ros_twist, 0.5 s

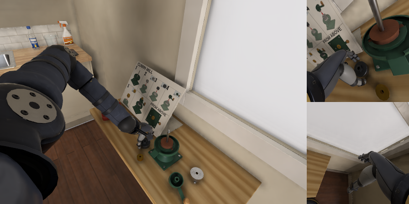R 547 18 549, 0 0 -100, 100 0 0, 96, tips 15 -12 123, 21 106 124, 4 106 125, -13 107 122, -28 104 102. L 366 523 25, 0 1 -100, -82 -57 0, 69, tips 15 -5 125, 24 -88 126, 7 -88 125, -10 -41 64, -22 -40 57. Camera 195 12 661, 30 75 -59, 94 -34 5

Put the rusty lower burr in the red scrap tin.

right_twist: {linear: {x: 0.000, y: 0.000, z: 0.000}, angular: {x: 0.00, y: 0.00, z: 0.00}}
right_gripper: {position: 0.096}
right_thumb: {thumb_x: 0.000, thumb_y: 0.000, thumb_z: 0.000}
right_index: {index_x: 0.000, index_y: 0.000, index_z: 0.000}
right_middle: {middle_x: 0.000, middle_y: 0.000, middle_z: 0.000}
right_ring: {ring_x: 0.000, ring_y: 0.000, ring_z: 0.000}
right_little: {little_x: 0.000, little_y: 0.000, little_z: 0.000}
left_twist: {linear: {x: 0.052, y: -0.065, z: 0.171}, angular: {x: 0.00, y: -0.01, z: -0.20}}
left_gripper: {position: 0.069}
left_thumb: {thumb_x: 0.000, thumb_y: 0.000, thumb_z: 0.000}
left_index: {index_x: 0.000, index_y: 0.000, index_z: 0.000}
left_middle: {middle_x: 0.000, middle_y: 0.000, middle_z: 0.000}
left_ring: {ring_x: 0.000, ring_y: 0.000, ring_z: 0.002}
left_little: {little_x: 0.002, little_y: 0.000, little_z: 0.002}
